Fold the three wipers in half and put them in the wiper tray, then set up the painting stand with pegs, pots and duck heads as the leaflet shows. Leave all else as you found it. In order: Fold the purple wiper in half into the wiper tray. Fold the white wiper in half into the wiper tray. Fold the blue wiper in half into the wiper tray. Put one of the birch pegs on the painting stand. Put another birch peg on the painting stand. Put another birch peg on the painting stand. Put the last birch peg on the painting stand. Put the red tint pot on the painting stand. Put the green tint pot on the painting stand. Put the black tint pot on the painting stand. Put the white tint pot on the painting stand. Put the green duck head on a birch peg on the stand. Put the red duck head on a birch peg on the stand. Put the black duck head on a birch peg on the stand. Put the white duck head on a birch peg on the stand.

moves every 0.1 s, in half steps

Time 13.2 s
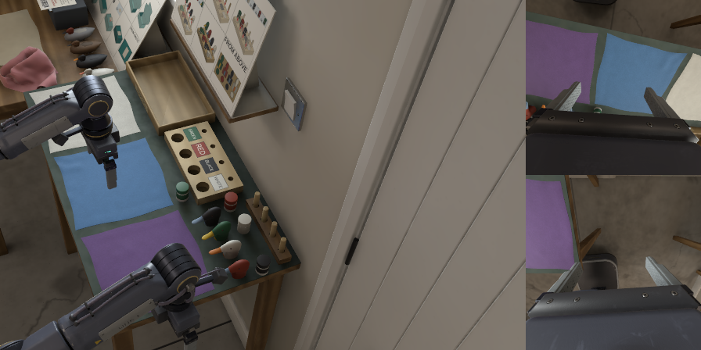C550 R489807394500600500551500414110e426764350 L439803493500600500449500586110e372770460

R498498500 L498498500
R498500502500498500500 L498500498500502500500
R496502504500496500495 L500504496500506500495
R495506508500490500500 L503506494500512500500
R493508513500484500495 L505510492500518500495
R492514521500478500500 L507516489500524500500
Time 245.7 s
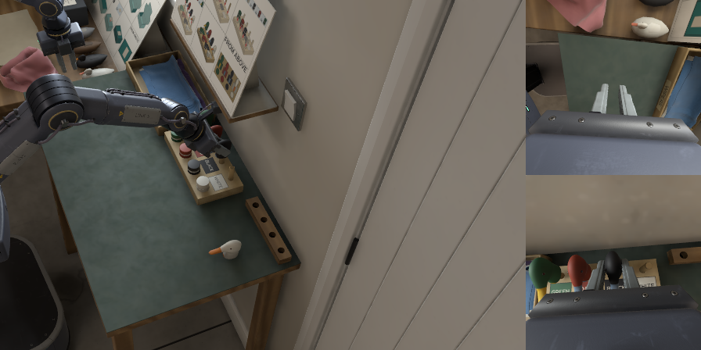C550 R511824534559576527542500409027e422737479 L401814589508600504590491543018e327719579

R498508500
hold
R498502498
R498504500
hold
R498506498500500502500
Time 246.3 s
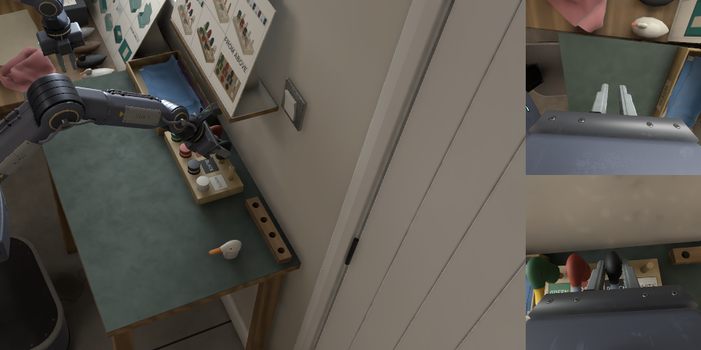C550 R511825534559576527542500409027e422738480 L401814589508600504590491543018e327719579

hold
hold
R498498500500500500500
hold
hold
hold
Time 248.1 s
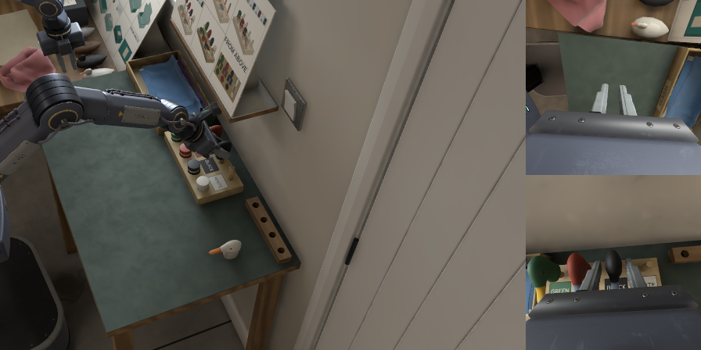C550 R510824534559576528542500409041e422737479 L401814589508600504590491543018e327719579

R479472490
R477466489
R477468489
R483476490
R489484493
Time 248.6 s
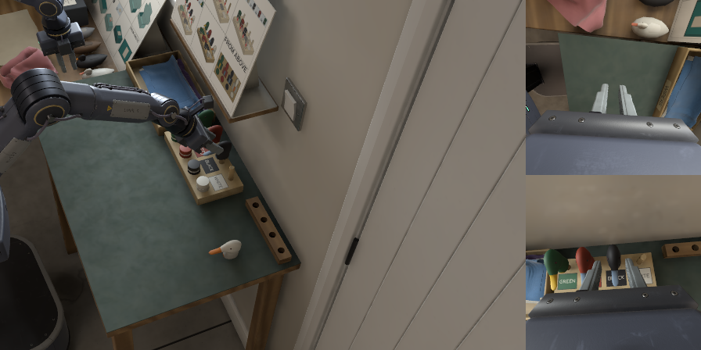C550 R505817531559576528542500409041e417731476 L401814589508600504590491543018e327719579

R492492497
R496494498
hold
hold
R499500490
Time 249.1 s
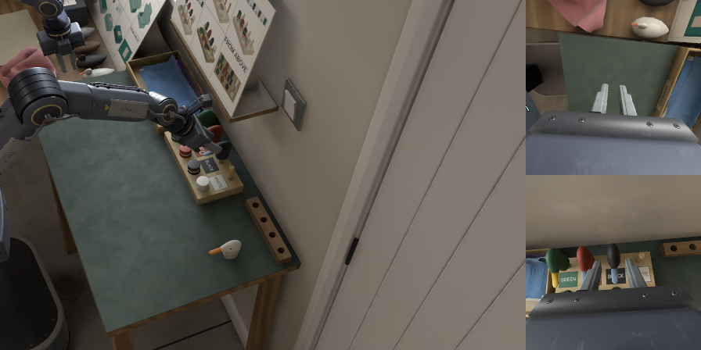C550 R505816531559576528542500409041e416730475 L401814589508600504590491543018e327719579

R500502478500502500500
R501504456500504500500
R501508436500504502500
R503510414500506500500
R506512404500506500500
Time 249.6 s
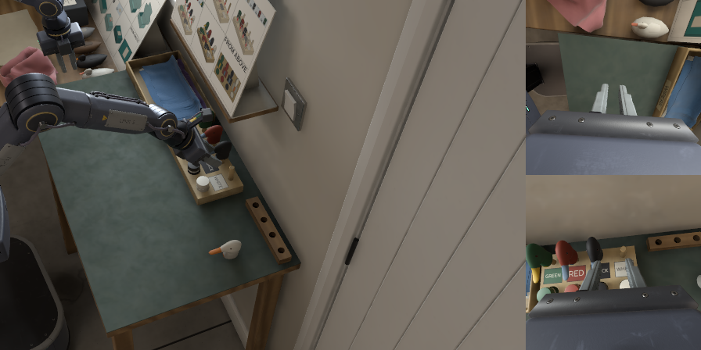C550 R505818518559577526539500408041e416728468 L401814589508600504590491543018e327719579

R507512400500506500500
R507512400500506500500
R506512404500506500500
R508512408500506500500
R512514407
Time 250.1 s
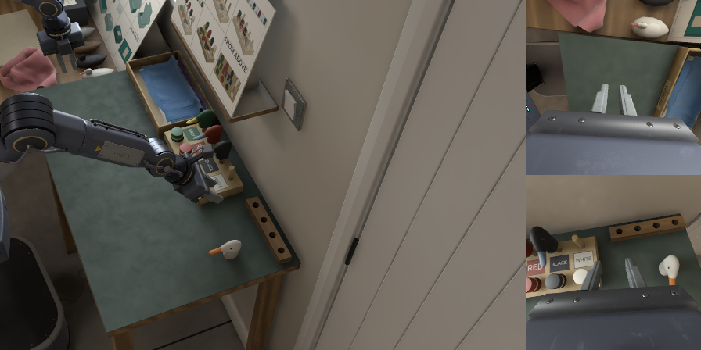C550 R508821492560576522534500406041e416728453 L401814589508600504590491543018e327719579

R511514413500504500500
R511512413500506500500
R511514413500506500500
R515516419500506500500
R513518431
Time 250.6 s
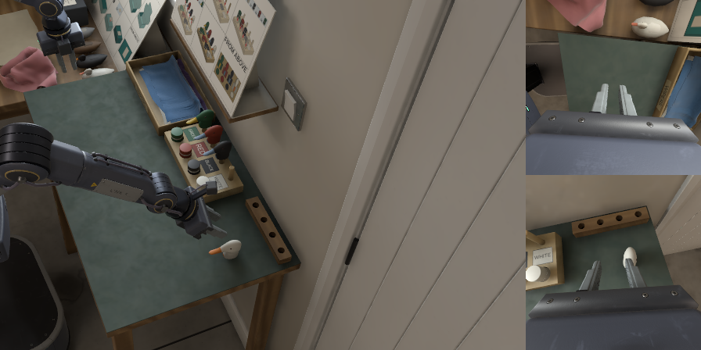C550 R511825470561577520530500405041e417731439 L401814589508600504590491543018e327719579

R515522453
R515526475500502500500
R515530496
R516528502
R513524505
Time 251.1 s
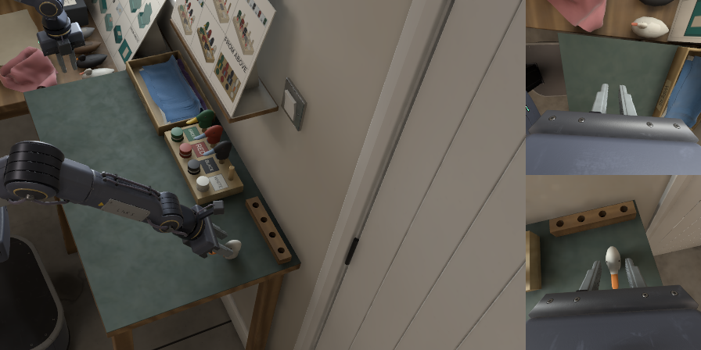C550 R516833464561577519529501404041e422737435 L401814589508600504590491543018e327719579

R513522505
R511518505
R510514503
R506508503
R502506502
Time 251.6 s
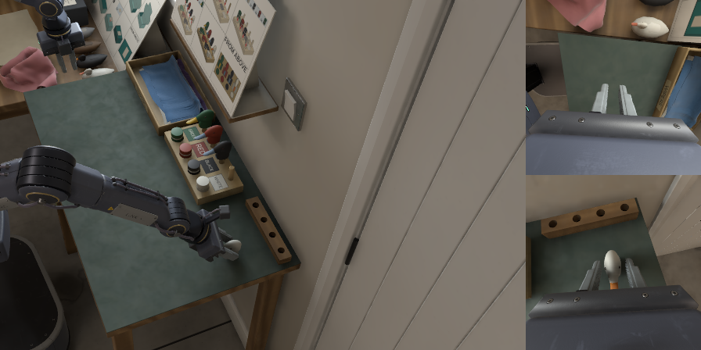C550 R519838465561577519529500404041e426741436 L401814589508600504590491543018e327719579

hold
hold
hold
R498496500498500500494
hold
R498498500500500500500
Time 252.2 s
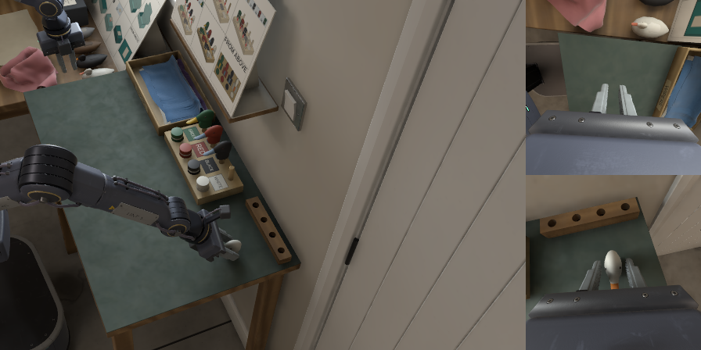C550 R519838465561577518529500404040e427741437 L401814589508600504590491543018e327719579

hold
R498498500500500500494
hold
R498498500500500500494
hold
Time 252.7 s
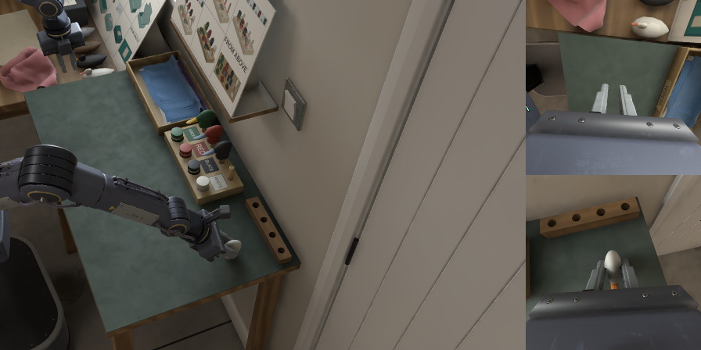C550 R519838465561577518529500404027e427741437 L401814589508600504590491543018e327719579

R498498500
hold
R498498500500500500494
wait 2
R498492500
R498486500
R498476500
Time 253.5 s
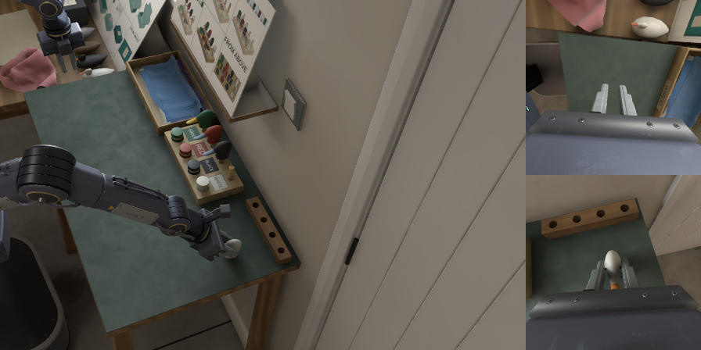C550 R519837465561577518529500404027e426741437 L401814589508600504590491543018e327719579

R498466502500500498500
R498456502
R498450504
R499452510500498500500
R498454520
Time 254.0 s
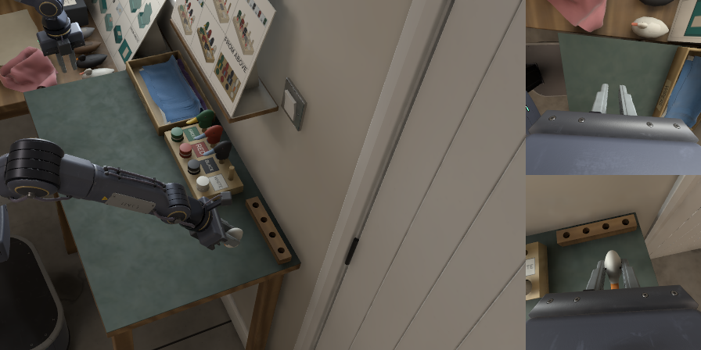C550 R519826466561577519530500404027e422736436 L401814589508600504590491543018e327719579

R497460542500496500500
R499466564500494498500
R499472580500494498500
R499476586500494500500
R496476588500494500500
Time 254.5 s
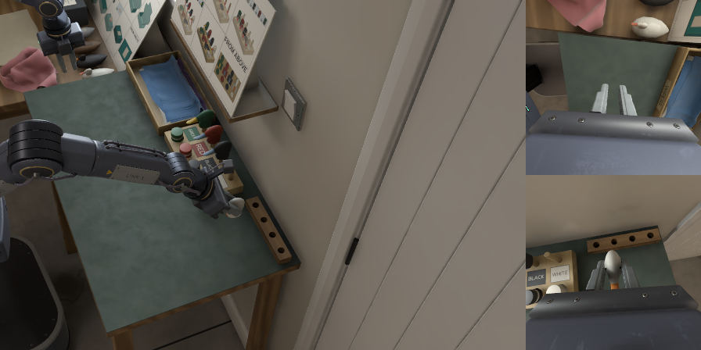C550 R519818484561576522534500406027e421733445 L401814589508600504590491543018e327719579

R497482586500494500500
R495488582500494500500
R493492582500492500500
R492494578500494500500e510508537
R491494582500494498500
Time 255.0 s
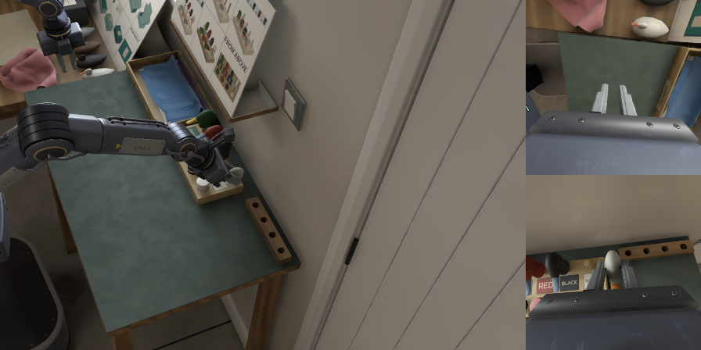C550 R518816506559577525539500408027e423734456 L401814589508600504590491543018e327719579

R494496576500494498500
R495498568
R495504550500498500500
R495506530500498500500
R499508512
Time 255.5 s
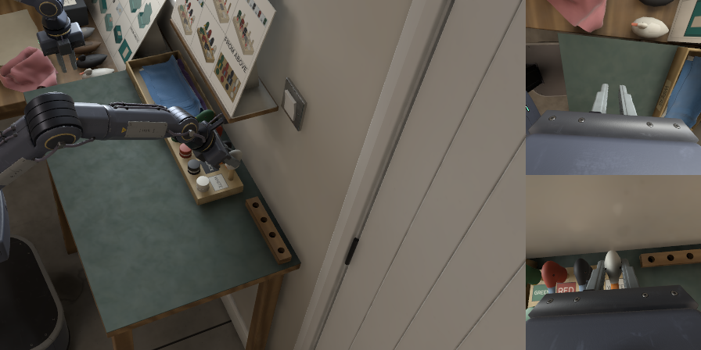C550 R517817519559576527542500409027e424736465 L401814589508600504590491543018e327719579

R500508504
R498506500
R496504500
hold
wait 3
R498498498
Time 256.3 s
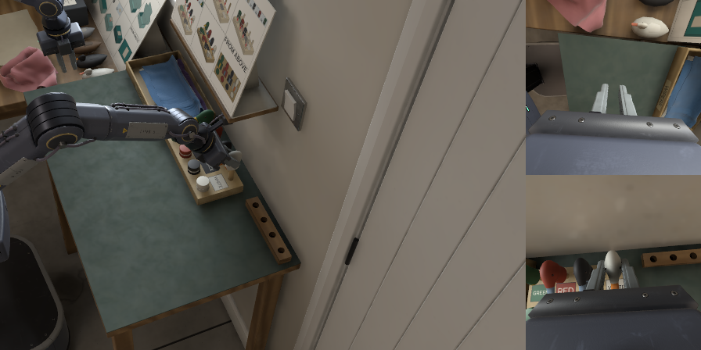C550 R517818520559576527542500409027e425736466 L401814589508600504590491543018e327719579

R498500498502500500500
hold
R498502500
R498502500
R498504500
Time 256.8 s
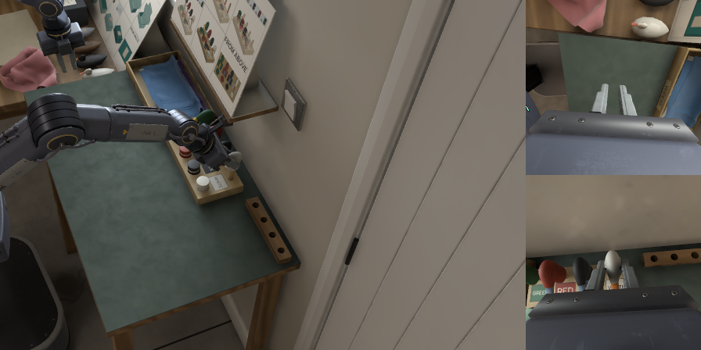C550 R517819520559576528542500409027e425737466 L401814589508600504590491543018e327719579

hold
R498504498
hold
R498504500
R498504500
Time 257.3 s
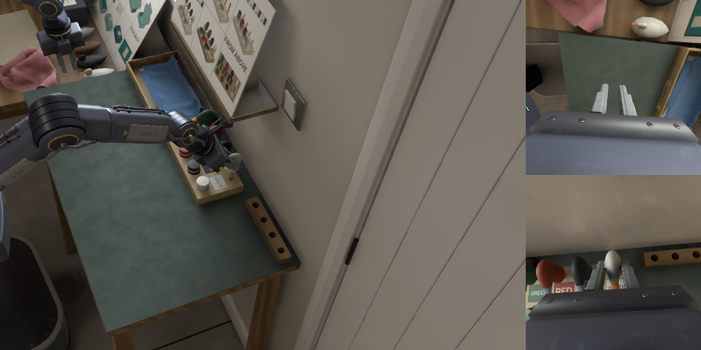C550 R517820520558576528542501409027e426737466 L401814589508600504590491543018e327719579

R498506500
R498506498
R498508500
R498508500
R498508500
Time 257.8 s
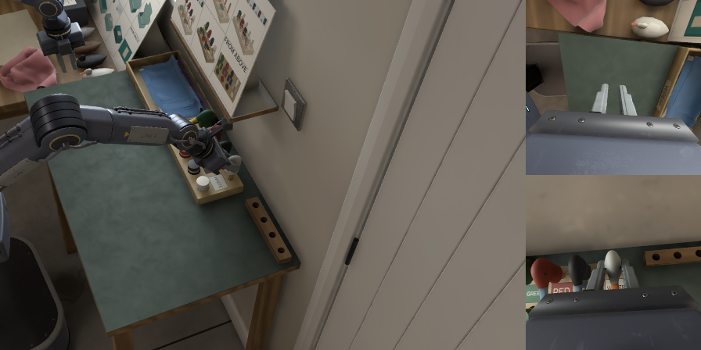C550 R517823520559576528542500409027e426738467 L401814589508600504590491543018e327719579

R498508500
R498508500
R498506500
R498504500
hold
R498502498
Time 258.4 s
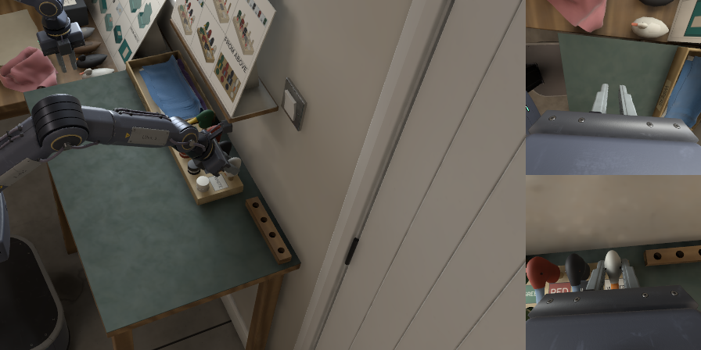C550 R517825520559576528542500409027e427739467 L401814589508600504590491543018e327719579

R498504498
hold
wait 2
R498504500498500502514
hold
hold
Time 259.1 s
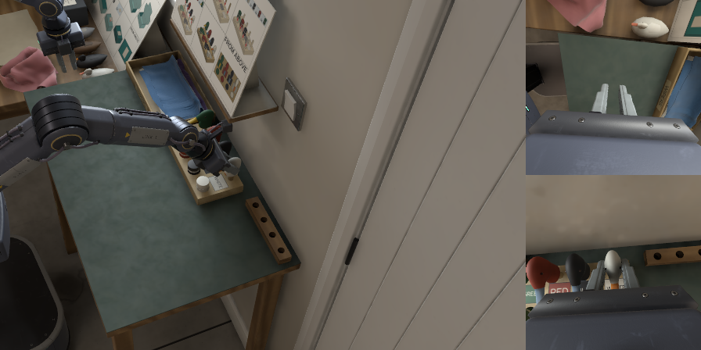C550 R517825520559576527542500409027e427739467 L401814589508600504590491543018e327719579

R498504498500500500500
hold
hold
R496494500
R494490497
